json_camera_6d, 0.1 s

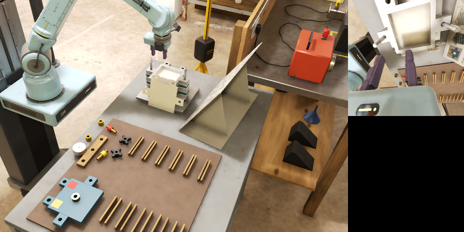R -43 -250 1389, 2 61 79, 91 32 -27, 42. Base. Camera 962, 4 -75 -66
{"arm": {"position": [-0.043, -0.250, 1.389], "rotation": [0.424, -0.722, 0.547, 0.906, 0.325, -0.273], "gripper": 0.042}, "base": [0.000, 0.000, 0.000]}

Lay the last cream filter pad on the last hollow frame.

{"arm": {"position": [-0.047, -0.234, 1.382], "rotation": [0.407, -0.809, 0.425, 0.911, 0.325, -0.255], "gripper": 0.042}, "base": [0.000, 0.000, 0.000]}
